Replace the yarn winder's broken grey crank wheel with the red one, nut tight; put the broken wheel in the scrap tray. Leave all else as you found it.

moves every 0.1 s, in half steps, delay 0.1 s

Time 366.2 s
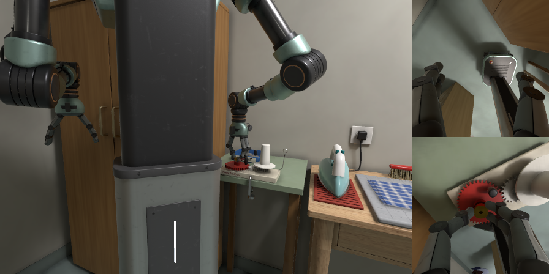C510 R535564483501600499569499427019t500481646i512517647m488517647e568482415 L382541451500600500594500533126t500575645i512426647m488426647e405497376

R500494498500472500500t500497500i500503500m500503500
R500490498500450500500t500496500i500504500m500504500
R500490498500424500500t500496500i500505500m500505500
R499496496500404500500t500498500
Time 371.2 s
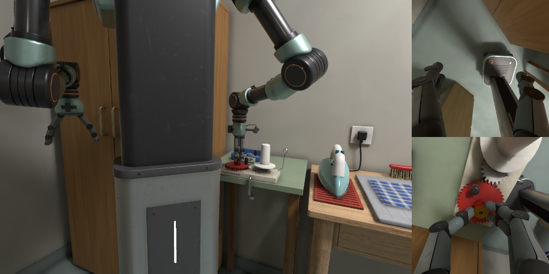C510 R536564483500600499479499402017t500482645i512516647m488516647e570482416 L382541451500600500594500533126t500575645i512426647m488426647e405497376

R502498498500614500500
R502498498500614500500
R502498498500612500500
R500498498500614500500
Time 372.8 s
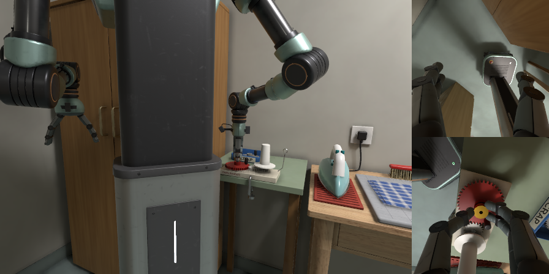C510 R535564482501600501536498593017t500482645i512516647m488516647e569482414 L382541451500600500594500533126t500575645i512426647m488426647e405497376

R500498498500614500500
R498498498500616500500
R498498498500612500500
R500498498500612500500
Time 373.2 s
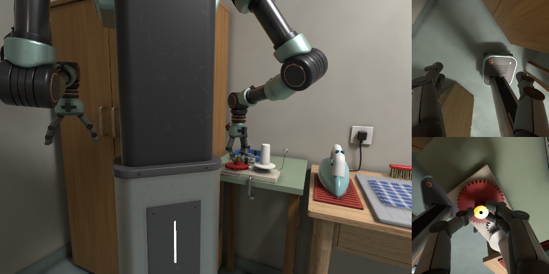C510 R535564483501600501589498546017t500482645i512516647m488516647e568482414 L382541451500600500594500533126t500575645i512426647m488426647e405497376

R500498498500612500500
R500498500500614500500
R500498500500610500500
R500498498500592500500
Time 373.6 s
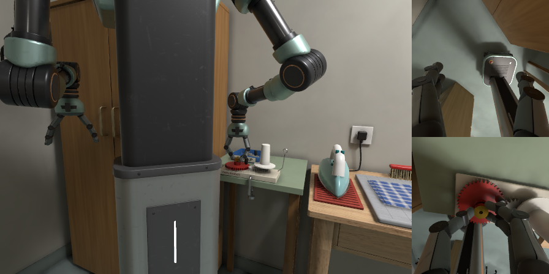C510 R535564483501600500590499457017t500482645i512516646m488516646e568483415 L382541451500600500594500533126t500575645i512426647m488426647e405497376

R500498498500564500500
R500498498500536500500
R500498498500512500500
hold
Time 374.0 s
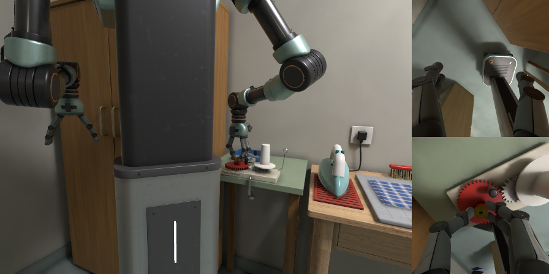C510 R535564483501600499566498425017t500482645i512516646m488516646e568482415 L382541451500600500594500533126t500575645i512426647m488426647e405497376

hold
R500498498500498500500t500508497i500494498m500494498
R500498498500494500500t500501500i500499500m500499500
R500498498500492500500t500498500i500501500m500502500
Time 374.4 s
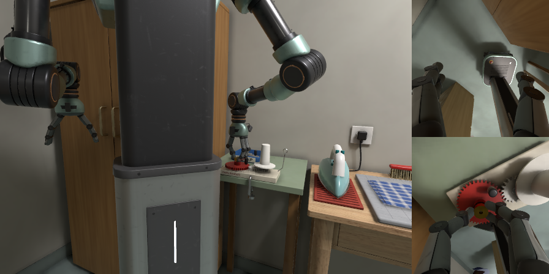C510 R535564483501600499568498426018t500481645i512516647m488517647e568483415 L382541451500600500594500533126t500575645i512426647m488426647e405497376

R500496498500488500500t500497500i500503500m500503500
R500492498500472500500t500497500i500504500m500504500
R498488498502450502500t500497500i500504500m500504500
R498490498502424502500i500504500m500504500
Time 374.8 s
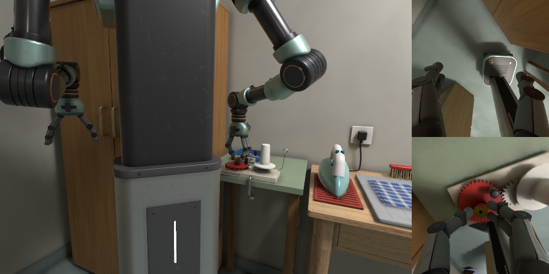C510 R535563483501600499578498438024t500478646i512519647m488520647e568482415 L382541451500600500594500533126t500575645i512426647m488426647e405497376

R499496496500404500500
R499498496500390500500
R499498496500388500500
R499498496500390500500
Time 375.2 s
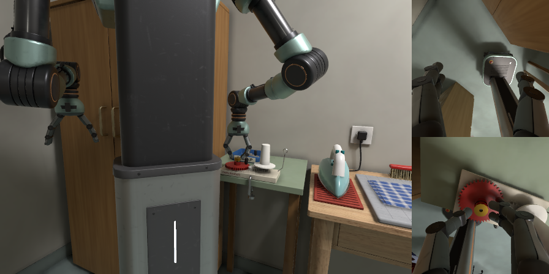C510 R535562483501600500599499513029t500476646i512522647m488523647e569481415 L382541451500600500594500533126t500575645i512426647m488426647e405497376

R499498496500388500500
R502498498502390500500
R502498498502390500500
R502498498500388500500
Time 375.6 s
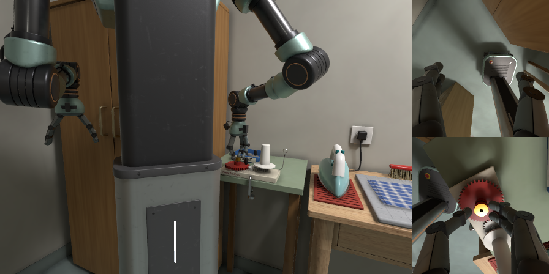C510 R535562482501600501560498580029t500476646i512522647m488523647e570481414 L382541451500600500594500533126t500575645i512426647m488426647e405497376

R502498498500390500500
R502500498500390500500
R502500498500390500500
R502498500500390500500
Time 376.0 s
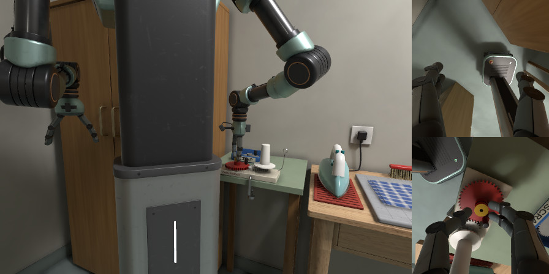C510 R536562482500600501483499599029t500476646i512522647m488523647e571480414 L382541451500600500594500533126t500575645i512426647m488426647e405497376

R502498500500388500500
R500498500500392500500
R500498500500390500500
R500498500500390500500
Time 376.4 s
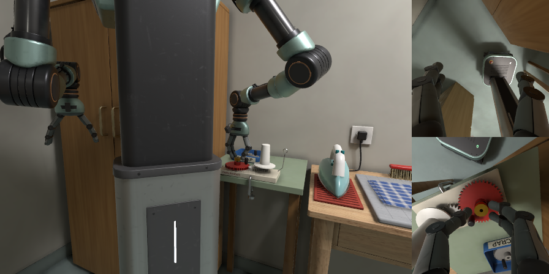C510 R536562482499600501423499564029t500476646i512522647m488523647e571480415 L382541451500600500594500533126t500575645i512426647m488426647e405497376

R500498500502390500500
R500498500502390500500
R500498498500388500500
R500498498500388500500
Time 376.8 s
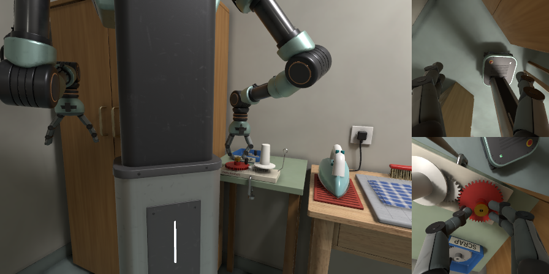C510 R536562483499600500402499479029t500476646i512522647m488523647e572480415 L382541451500600500594500533126t500575645i512426647m488426647e405497376

R498498500500390500500
R498500500500390500500
R498500500500390500500
R498498500500390500500
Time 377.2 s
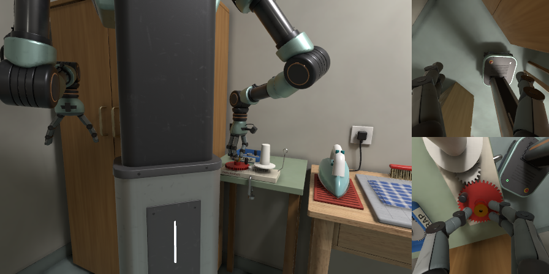C510 R536562483499600499447499415029t500476646i512522647m488523647e571481416 L382541451500600500594500533126t500575645i512426647m488426647e405497376

R498498498500392500500
R500498498500406500500
R500500498502426500500
R500504498502448500500
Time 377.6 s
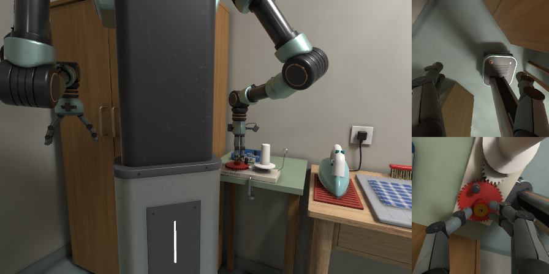C510 R535562483500600499512499401029t500476646i512522647m488523647e570481416 L382541451500600500594500533126t500575645i512426647m488426647e405497376

R500508498500466500500
R500506498500482500500
hold
hold
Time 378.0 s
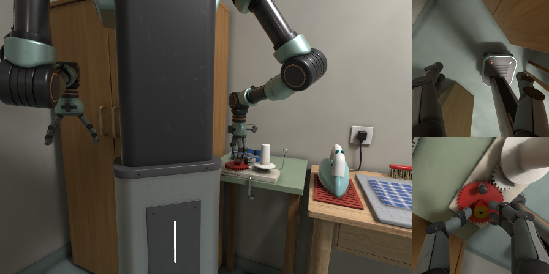C510 R535564483500600499528499404029t500476646i512522647m488523647e569482415 L382541451500600500594500533126t500575645i512426647m488426647e405497376

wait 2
R500500498500504500500t500505500i500494500m500495500
R500500498500506500500
R500498498500506500500t500505500m500495500
R500498498500506500500t500501500i500494500m500495500
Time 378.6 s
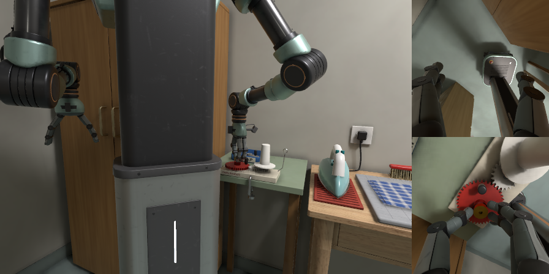C510 R535564483500600499526499403022t500480646i512518647m488519647e569482415 L382541451500600500594500533126t500575645i512426647m488426647e405497376

R500498498500508500500i500499500m500495500
R500498498500512500500m500498500
R500498500500528500500t500507498i500495498m500496499
R500498500500550500500t500513495i500491496m500492496
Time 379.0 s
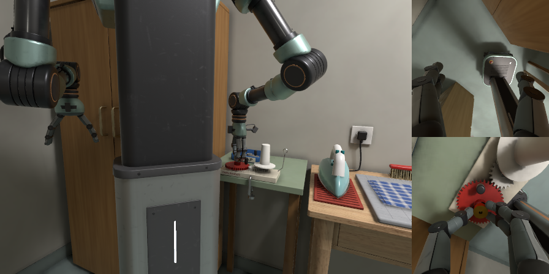C510 R535564483500600499518499402021t500479646i512517647m488517647e569482415 L382541451500600500594500533126t500575645i512426647m488426647e405497376

R500498500500578500500
R502498498500600500500i500491497m500492497
R502498498500612500500t500511496
R502498498500614500500
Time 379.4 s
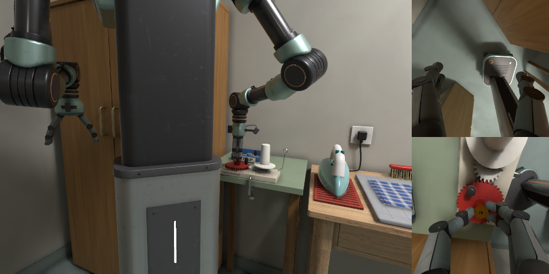C510 R536564483499600499459499409018t500482645i512516646m488517646e570481416 L382541451500600500594500533126t500575645i512426647m488426647e405497376

R501498496500612500500t500512496i500490497m500491497
R501498496500614500500
R499498496500614500500
R499498496500612500500m500490497
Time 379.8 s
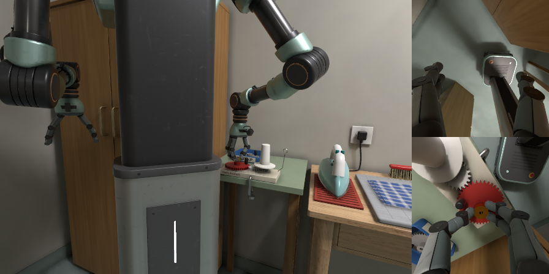C510 R536564483499600500409499459017t500482645i512516647m488517647e570481415 L382541451500600500594500533126t500575645i512426647m488426647e405497376

R499498496500616500500
R499498496500614500500
R499498496500614500500
R499498496500612500500t500513495i500489496m500490496
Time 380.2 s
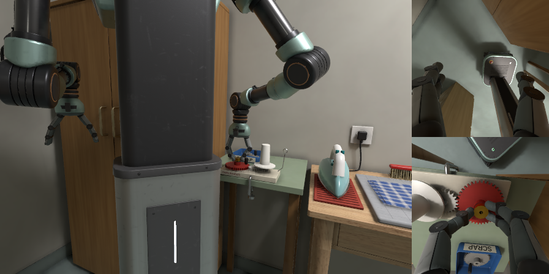C510 R536564482499600501413499549017t500482645i512516647m488517647e570481414 L382541451500600500594500533126t500575645i512426647m488426647e405497376

R499498496500612500500
R497498496500614500500
R497498496500614500500
R498498498500616500500
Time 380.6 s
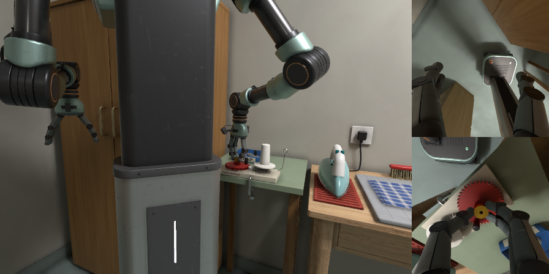C510 R536564482500600502465498594017t500482645i512516647m488517647e570481414 L382541451500600500594500533126t500575645i512426647m488426647e405497376

R498498498500612500500t500515494i500487495m500488495
R498498498500612500500
R498498498500614500500
R498498498500614502500m500488496
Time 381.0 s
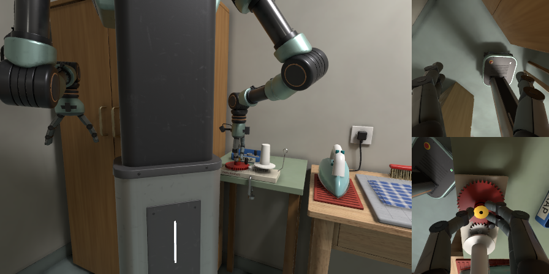C510 R535564482501600501554498584017t500482645i512516647m488516646e568482414 L382541451500600500594500533126t500575645i512426647m488426647e405497376

R498498498500614502500
R500498498500614500500
R500498500500614500500
R500498500500614500500
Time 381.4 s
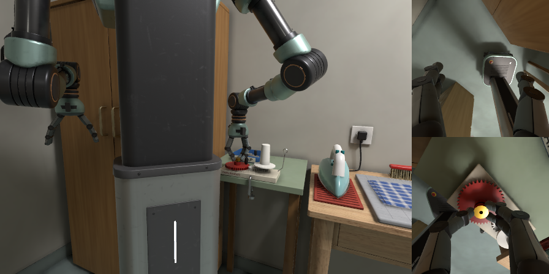C510 R535564483501600500599499517017t500482645i512516647m488516646e568482414 L382541451500600500594500533126t500575645i512426647m488426647e405497376

R500498500500614500500
R500498500500610500500
R500498500500592500500
R500498498500566500500
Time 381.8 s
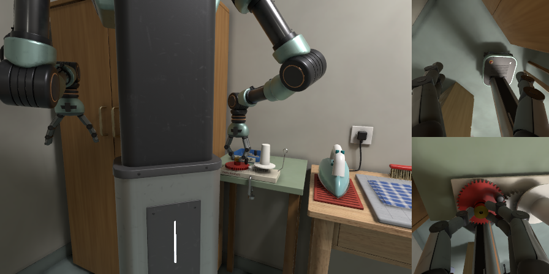C510 R535564483501600500581499441017t500482645i512516647m488516646e568483415 L382541451500600500594500533126t500575645i512426647m488426647e405497376

R500498498500536500500
hold
R500498498500502500500
hold
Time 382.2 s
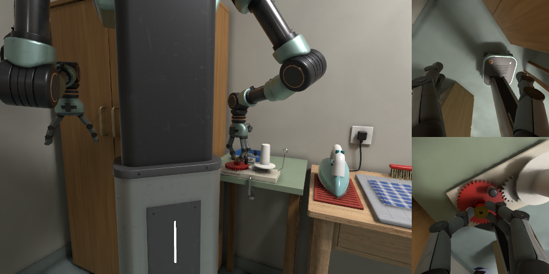C510 R535564483501600499566499425017t500482645i512516647m488516646e568482415 L382541451500600500594500533126t500575645i512426647m488426647e405497376

Rt500511496i500491497m500491497
R500498498500498500500t500504499i500497499m500497499
R500498498500496500500t500499500i500501500m500501500
R500498498500492500500t500498500i500502500m500502500
R500496498500488500500t500497500i500503500m500503500
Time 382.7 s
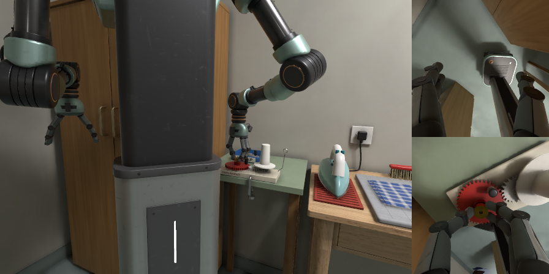C510 R535564483501600499568499427021t500480646i512517647m488518647e568482415 L382541451500600500594500533126t500575645i512426647m488426647e405497376

R500490498500474500500t500496500i500504500m500504500
R500486498500456500500t500496500i500505500m500505500
R500490498500430500500t500498500
R497496496500410500500m500502500
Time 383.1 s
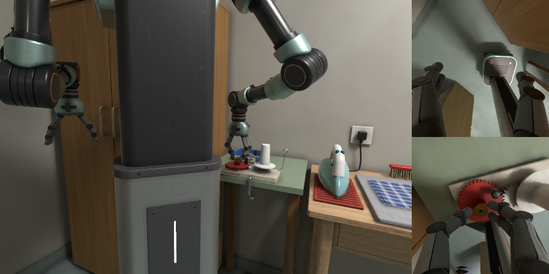C510 R535562483501600499588498452029t500476646i512522647m488522647e569482415 L382541451500600500594500533126t500575645i512426647m488426647e405497376

R497498496500402500500
R499498496500400500500
R500498498502400500500
R500498498502400502500
